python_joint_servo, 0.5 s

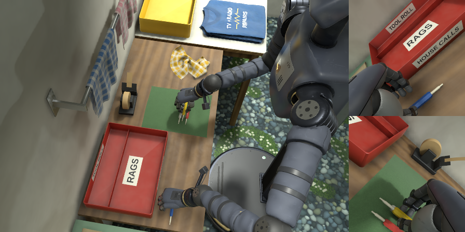R joints -3 13 -32 107 -13 -67 38, 430 -99 825, 0 0 -100, 100 -1 0, 9, tips 15 34 125, 21 58 125, 4 57 126, -12 54 121, -28 54 109. L joints 52 69 -104 104 5 -28 83, 437 334 829, 0 0 -100, -98 17 0, 25, tips 15 -26 124, 21 -67 126, 4 -67 125, -13 -68 122, -28 -70 109. Torso joints 825. Base. Camera 427 765 2099, 3 -54 -84, -99 -10 3
right.servo_j([-0.056, 0.223, -0.565, 1.867, -0.225, -1.171, 0.666])
right.gripper.move(0.009)
right.move_thumb(0.015, 0.034, 0.125)
right.move_index(0.021, 0.058, 0.125)
right.move_middle(0.004, 0.057, 0.126)
right.move_ring(-0.012, 0.054, 0.121)
right.move_little(-0.028, 0.054, 0.109)
left.servo_j([0.914, 1.201, -1.807, 1.810, 0.091, -0.490, 1.444])
left.gripper.move(0.025)
left.move_thumb(0.015, -0.026, 0.124)
left.move_index(0.021, -0.067, 0.126)
left.move_middle(0.004, -0.067, 0.125)
left.move_ring(-0.013, -0.068, 0.122)
left.move_little(-0.028, -0.070, 0.109)
torso.move(0.825)
base.move(0.000, 0.000, 0.000)

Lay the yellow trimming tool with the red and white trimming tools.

right.servo_j([-0.057, 0.224, -0.567, 1.825, -0.220, -1.133, 0.668])
right.gripper.move(0.000)
right.move_thumb(0.014, 0.046, 0.121)
right.move_index(0.021, 0.052, 0.123)
right.move_middle(0.004, 0.054, 0.124)
right.move_ring(-0.013, 0.052, 0.121)
right.move_little(-0.027, 0.055, 0.109)
left.servo_j([0.832, 1.149, -1.768, 1.732, 0.007, -0.474, 1.504])
left.gripper.move(0.026)
left.move_thumb(0.015, -0.027, 0.124)
